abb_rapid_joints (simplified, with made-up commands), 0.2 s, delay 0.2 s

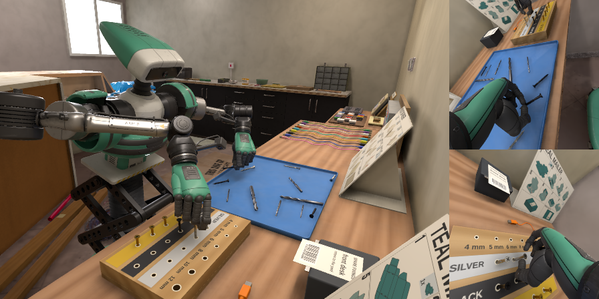R joints 140 62 -123 116 60 -84 87, 564 -316 73, 2 -14 -99, 82 -57 10, 11, tips 17 28 107, 19 63 108, 7 44 68, -10 41 60, -22 41 54. L joints 75 62 -54 128 83 -70 14, 445 109 33, -14 -4 -99, -66 75 6, 0, tips 18 -38 106, 19 -54 107, 6 -44 65, -10 -40 59, -21 -40 53. Torso joints 135. Base. Camera 862 -737 426, -46 83 -32, 87 49 4
T_ROB_R: MoveAbsJ [140.5,61.6,-122.9,115.9,60.1,-84.3,87.4], v10, fine, tool0;
T_ROB_R: g_MoveTo 10.6;
T_ROB_R: Set_thumb [17.5,27.6,107.2];
T_ROB_R: Set_index [18.6,62.7,108.0];
T_ROB_R: Set_middle [6.6,43.7,67.8];
T_ROB_R: Set_ring [-10.1,41.1,59.5];
T_ROB_R: Set_little [-22.1,40.7,54.2];
T_ROB_L: MoveAbsJ [74.7,62.1,-54.3,127.7,83.1,-70.2,14.3], v10, fine, tool0;
T_ROB_L: g_MoveTo 0.0;
T_ROB_L: Set_thumb [18.0,-37.7,105.7];
T_ROB_L: Set_index [19.0,-53.7,107.3];
T_ROB_L: Set_middle [6.3,-43.8,65.3];
T_ROB_L: Set_ring [-9.7,-40.5,58.7];
T_ROB_L: Set_little [-21.5,-40.4,53.0];
Set_torso [135.4];
Set_base [0.0,0.0,0.0];

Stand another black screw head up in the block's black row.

T_ROB_R: MoveAbsJ [139.8,55.9,-116.5,117.1,65.3,-88.4,90.9], v300, fine, tool0;
T_ROB_R: g_MoveTo 12.2;
T_ROB_R: Set_thumb [16.7,27.1,106.5];
T_ROB_R: Set_index [17.1,66.5,108.1];
T_ROB_R: Set_middle [6.6,43.0,73.8];
T_ROB_R: Set_ring [-10.0,39.2,64.0];
T_ROB_R: Set_little [-22.1,40.7,57.2];
T_ROB_L: MoveAbsJ [70.1,64.5,-47.7,118.2,100.8,-62.3,12.3], v200, fine, tool0;
T_ROB_L: Set_thumb [18.3,-40.2,104.3];
T_ROB_L: Set_index [19.9,-49.5,105.4];
T_ROB_L: Set_middle [6.3,-44.6,64.5];
T_ROB_L: Set_ring [-10.6,-42.0,57.3];
T_ROB_L: Set_little [-21.3,-41.0,51.8];
